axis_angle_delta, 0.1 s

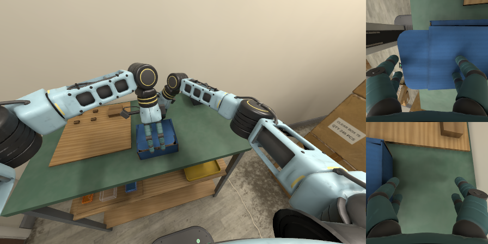R 660 -10 61, 24 53 -81, 96 -4 26, 103, tips 19 -59 131, 19 59 131, -19 60 132, -19 -60 131. L 447 -1 120, -27 0 -96, 96 0 -27, 104, tips 19 60 131, 19 -60 131, -19 -60 131, -19 61 131. Base. Head -15 47. Camera 132 -21 521, 66 -18 -73, -26 -97 0

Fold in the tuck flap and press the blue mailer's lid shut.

right position: -0.3 0.0 0.1; gripper: 10.3; thumb: 0.0 0.0 0.0; index: 0.0 0.0 0.0; middle: 0.0 0.0 0.0; ring: 0.0 0.0 0.0
left position: 0.3 0.0 -0.4; rotation: -0.14 -0.99 0.00 2.2; thumb: 0.0 0.0 0.0; index: 0.0 0.0 0.0; middle: 0.0 0.0 0.0; ring: 0.0 -0.1 0.0
base: 0.0 0.0 0.0
head: 0.1 0.0
